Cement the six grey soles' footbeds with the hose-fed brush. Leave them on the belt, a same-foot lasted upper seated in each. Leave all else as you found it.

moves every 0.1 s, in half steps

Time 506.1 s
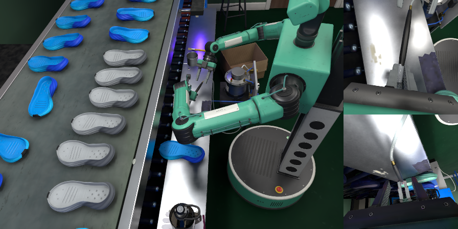C552 R510785538464568436587500451050e615755610 L495797513523588541587500451014e488717402

R487512477
R471524454
R462532439
R458534435
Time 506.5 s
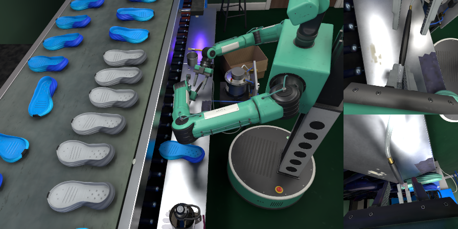C552 R504790529464568436587499451050e609760605 L495797513523588541587500451014e488717402

R463534441
R470532450e459520465
R479528461e470514475
R484522472
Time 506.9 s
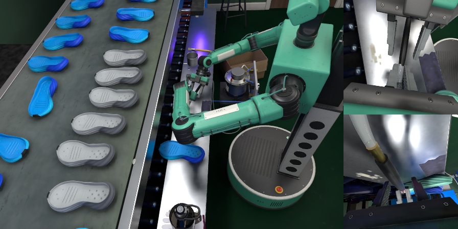C552 R497797519464568436587500451050e600764598 L495797513523588541587500451014e488717402

R491516484
R497508491
R501504496
hold
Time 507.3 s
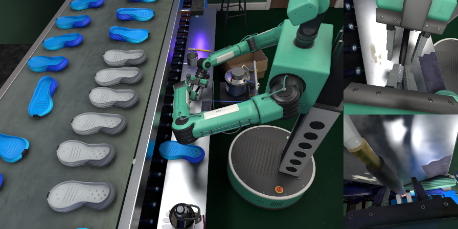C552 R496799517464568436587500451050e599766596 L495797513523588541587500451014e488717402

hold
R503498499500500500460
R501498498500500500460
R501498498500500500461
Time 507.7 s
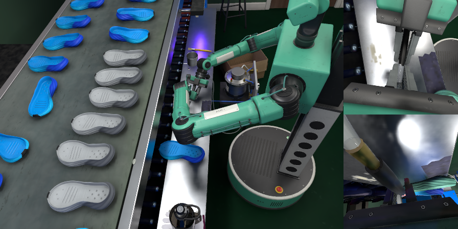C552 R496799517464568436587500451015e599766596 L495797513523588541587500451014e488717402

hold
hold
hold
L503498499500500500527
hold
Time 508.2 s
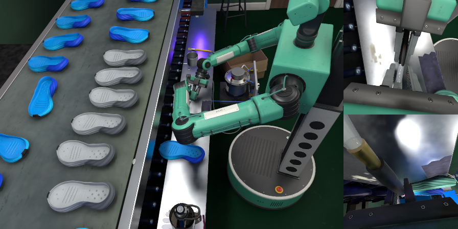C552 R496799517464568436587500451015e599766596 L495797513523588541587500451037e488717402

hold
hold
L499490496
L495476490
R503496503 L491456476504498499500
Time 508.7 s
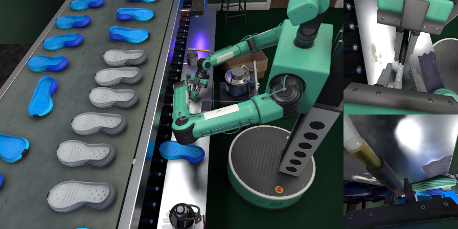C552 R496799517464568436587500451015e599766596 L495795512523588541587500451041e488716401

R508492509 L491440459512494496500
R516484522501498503500 L492434441525488489500
R523474539504496506500 L498438425537480483500
R527464558508484513500 L501442414548474476500e566524347
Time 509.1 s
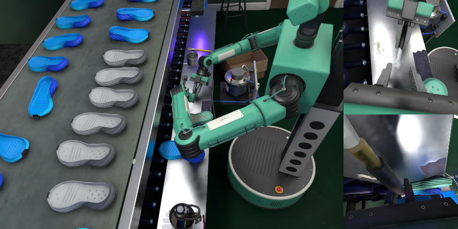C552 R498797520464568436587501451015e602764599 L493784503524582552590501457041e493715380

R526456568515470526500 L503442408553470474500
R523452575523456539500 L501442408555470474540
R520452578530446548500 L501444408554470476540
R519450580537440553500 L496442406548468476540
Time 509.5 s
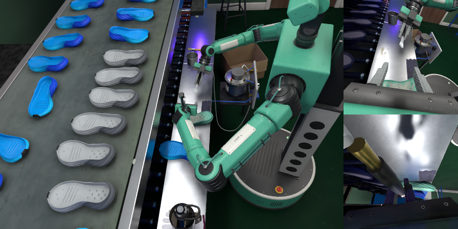C552 R503788535464568437593526475015e609755609 L494772484522552583597496476058e513721350

R518452580543438554500 L488436403537468477540
R518452580547440556500 L482428401527466477523
R514452578549442556500 L478424402514466477500
R514454577553444556500 L473420404499464477500
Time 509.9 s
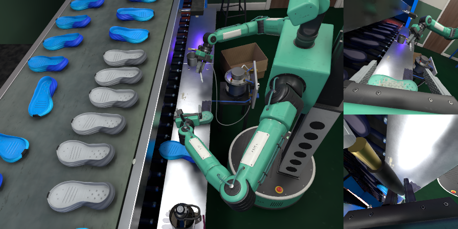C552 R507777553461573444571563533015e616746617 L490756462504527596598481501110e532713332

R513454576556448554500 L467416404489464475500
R513454576556452553500 L465414404483466475500
R511456573557458549500 L465416404481466475500
R509458568561468544500e543454523 L465416404481464475500
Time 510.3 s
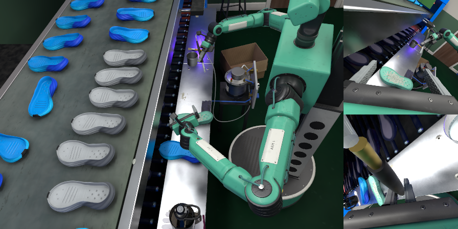C552 R509768569449576460527559576015e625737622 L482739441486539591590466529110e548693322

R507460568564478541500 L465416402481464475500
R506460565567484539500 L464418399480464477500e563436489
R505462561566488537500 L464420399482464477500e556440496
R504464552559490532500 L460424398483466482500
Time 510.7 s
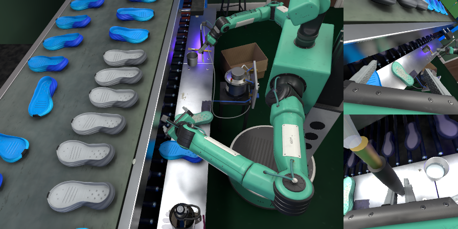C552 R510760583431571488503520598015e634729626 L474722420471554579572458555110e563678319

R503472541544492525500 L457436395485466489500
R502480526528496518500 L450448391485468499500
L443462386487470508500
R501496503 L436472382488470517500
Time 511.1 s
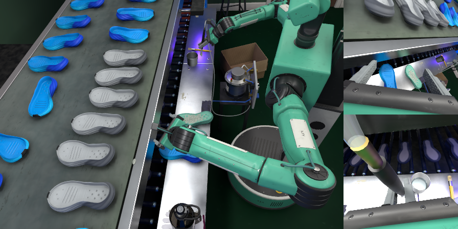C552 R510756589422563500499498600015e638727626 L465712401458563566557462573110e571668320

R502500501500500500500 L434480377489470521500
L434480377487472525500
R503498499 L434482377487472525500
L434480375489472526500
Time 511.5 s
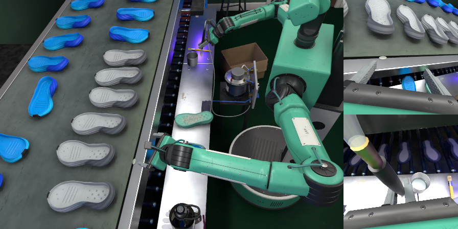C552 R510756589422563500499498600015e638727626 L449707372434559547544478587110e575666321

L433480374489470526500
L434480375487470525500
L436480377487472525500
L441482387488474523500
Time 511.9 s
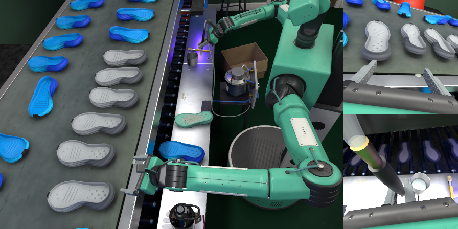C552 R510756589422563500499498600015e638727626 L435703345417549528528493596110e574666321

L451486406491478520500
L467488434493484515500
L487494468
hold
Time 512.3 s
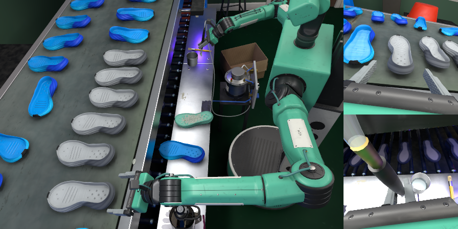C552 R510756589422563500499498600015e638727626 L428701331410541516517500598110e570668321

L503498503
hold
hold
hold
L503496503
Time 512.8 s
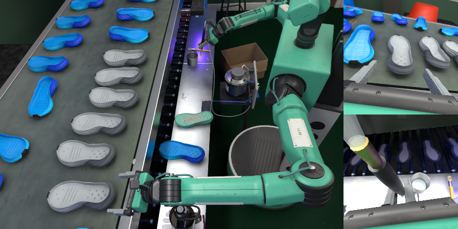C552 R510756589422563500499498600015e638727626 L428701331410541516517500599110e570668321

hold
hold
L504498501
hold
L502498501
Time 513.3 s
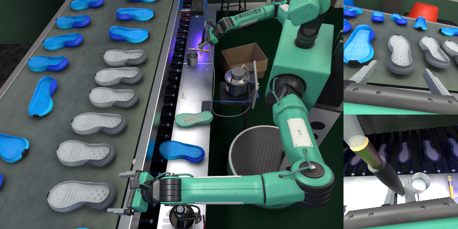C552 R510756589422563500499498600015e638727626 L428701331410541516517500599110e570667321

L492508506500494500500e485490506
L480520515500490500500e469468517
L474528521500488500500e456440532
L464530520500488500500e440436541
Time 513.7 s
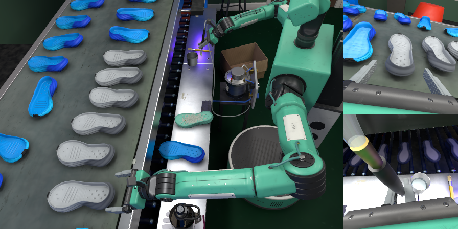C552 R510756589422563500499498600015e638727626 L423706334409541509510500600110e565661324

L449536519500492500500e420452545
L436544514500494500500
L432546509
L435540506
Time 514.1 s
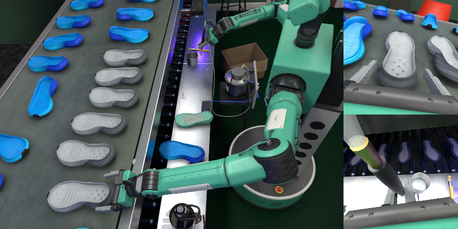C552 R510756589422563500499498600015e638727626 L411714336409542506506500600110e548656332

L451530502501500503500
L468518500501500503460
R504498501 L485508499499500502460
L496500501500500500467
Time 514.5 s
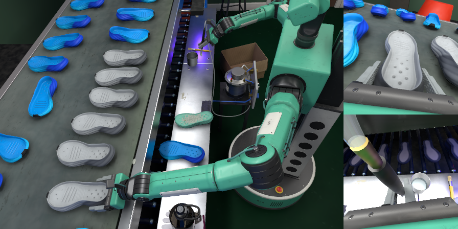C552 R510756589422563500499498600015e638727626 L403719337409541506506500600092e541663332

L499500502
hold
hold
hold
hold
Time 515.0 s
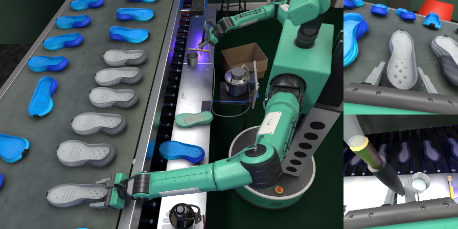C552 R510756589422563500499498600015e638727626 L403719337409541506506499600071e540663333

hold
L513478500500500500494
L525456502
L534426511497504501500e540468494
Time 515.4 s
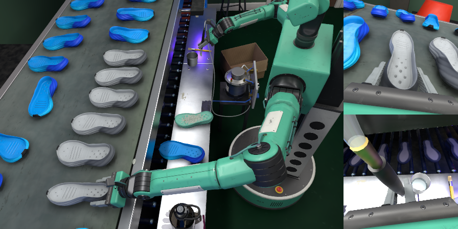C552 R510756589422563500499498600015e638727626 L405714337409542506506500600070e543660333

L541410522496508501500e547472491
L543398535494510500500e550474489
L542390546494514500500e549474493
L542384552491516501500e544478494
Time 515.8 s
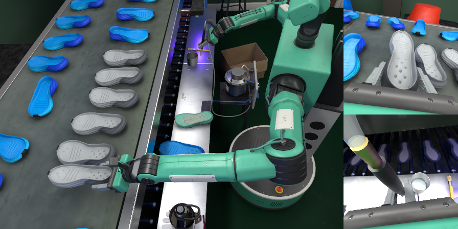C552 R510756589422563500499498600015e638726626 L412696343410542511513503599069e553654331

L542384556491518501500
L544396563494518500500
L549416569497522501500
L552446579501528503500
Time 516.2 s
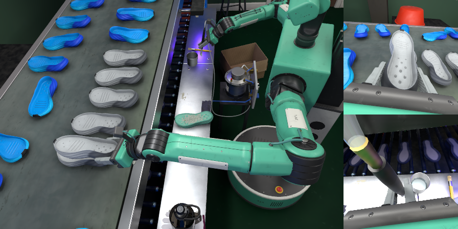C552 R510756589422563500499498600015e638726626 L422674358413543523529508595069e562651329

L556478586506532502500
L561514596509536503500
L566538606514540503500
L568552611516544503500
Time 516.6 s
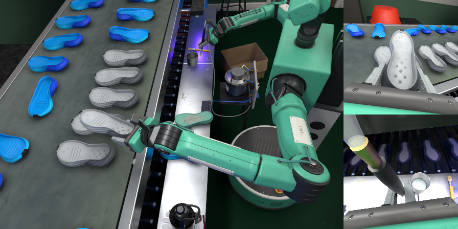C552 R510756589422563500499498600015e638726626 L435677379422539548553502585069e566664323

L569556614516544503500
L569558614516546503500
L572558613516546501500
L572558613516544501500
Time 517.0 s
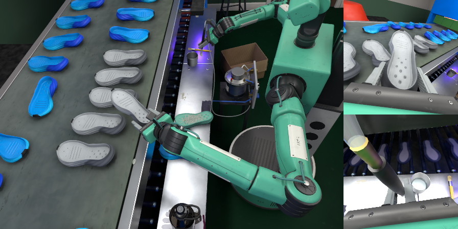C552 R510756589422563500499498600015e638726626 L449689402441531575577494563069e565681319

L572558613516544501500
L574558611516544501500
L575558610516544503500
L573558609516544503500
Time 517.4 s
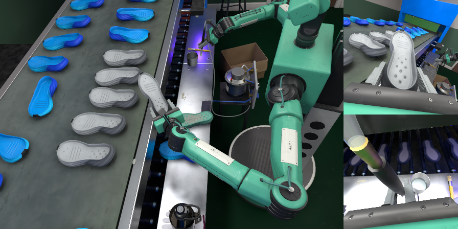C552 R510756589422563500499498600015e638726626 L464701425467520592593490535069e559689319

L574558607516544501500
L574556605516544501500
L575556603516544503500
L575556603516544503500
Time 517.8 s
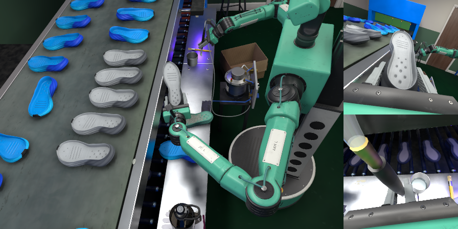C552 R510756589422563500499498600015e638726626 L477712445494510599599489507069e545696323

L576556601514544503500
L574554601514542503500
L568556599514540503500
L558562597509532503500
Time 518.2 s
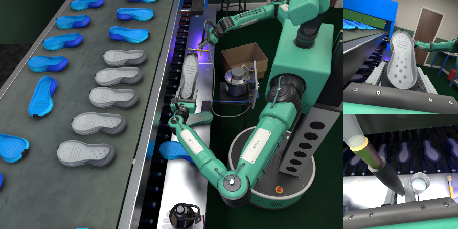C552 R510756589422563500499498600015e638726626 L494725468528498596596492472069e527708334

L545570597503524503500
L529578596494512504500e430550578
L516584598487502506500
L501588597482494509500
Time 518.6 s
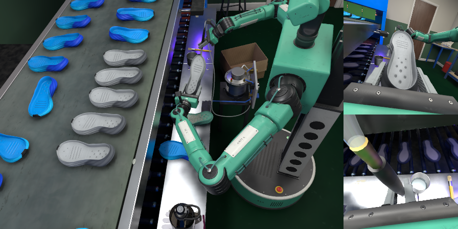C552 R510756589422563500499498600015e638727626 L499740487535503594593494465069e513720350

L495592597480490508500
L489594595480488508500
L489594595480486510500
L489594595478486509500
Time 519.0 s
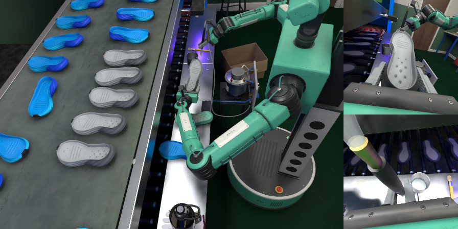C552 R510756589422563500499498600015e638727626 L498763510527520594596496473069e502727367

L490594594478486509500e452504604
L488592591480486508500e457502608
L488592585480488508500e466504609
L489588570483490507500e478514596
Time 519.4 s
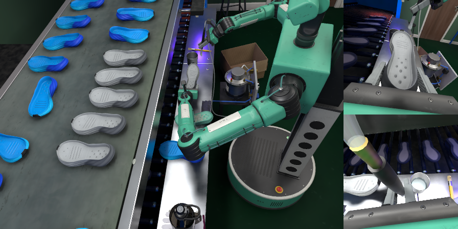C552 R510756589422563500499498600015e639726626 L496783529518535592598498481069e493728389

L490582554487492506500e490524579
L493574534492494504500
L496564518495494503523
L498552506
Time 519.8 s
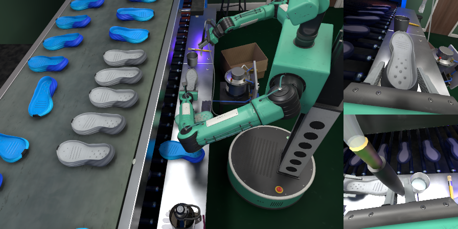C552 R510756589422563500499498600015e639726626 L495797536514541590599500485073e493734402

L499540497
L499524496
hold
hold
